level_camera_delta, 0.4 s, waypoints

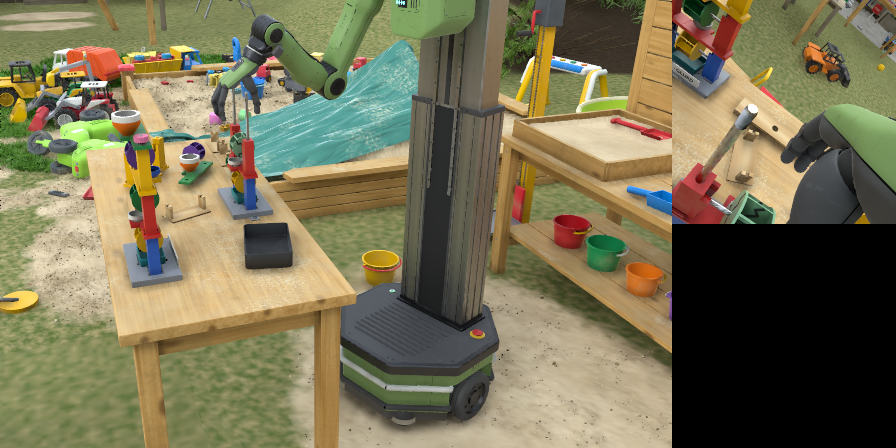R -247 512 1811, 7 100 6, -92 9 -37, 78, tips 15 0 125, 21 93 126, 4 93 125, -12 94 121. Base. Camera 776, 1 42 91, 100 -1 0

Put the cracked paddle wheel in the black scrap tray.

R500589500497500499501t500500500i500500500m500500500r500500500 B500500500
